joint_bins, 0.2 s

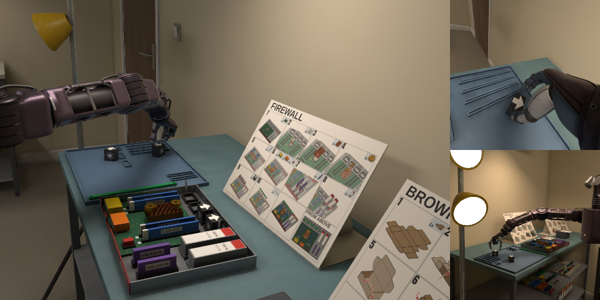R joints 94 19 -121 49 102 -31 45, 713 -105 66, 3 31 -95, 99 -12 0, 52, tips 12 7 104, 20 72 106, 5 72 106, -9 34 55, -18 33 50. Torso joints 644. Base. Camera -485 -886 554, 86 38 -34, 42 -91 4

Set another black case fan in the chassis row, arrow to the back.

126 127 127 127 126 130 130 165 128 128 128 128 128 128 128 128 128 128 128 128 128 128 128 128 128 128 128
